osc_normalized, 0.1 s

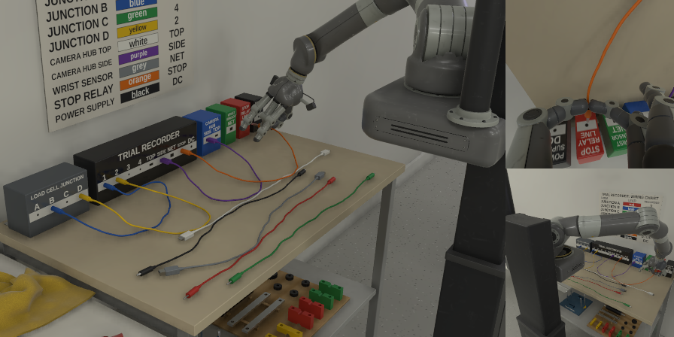R 684 -312 54, 36 17 -92, 1 98 19, 0, tips 0 -15 158, 30 95 176, 0 8 161, -30 94 176. Base. Camera -388 1323 761, 52 -76 -40, -82 -58 3

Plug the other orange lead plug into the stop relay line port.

[0.022, -0.003, -0.011, -0.008, -0.001, 0.003, 0.99, 0.000, 0.000, 0.000, 0.000, -0.011, 0.000, 0.000, 0.000, 0.000, 0.000, 0.000, 0.000, 0.000, 0.000, 0.000]
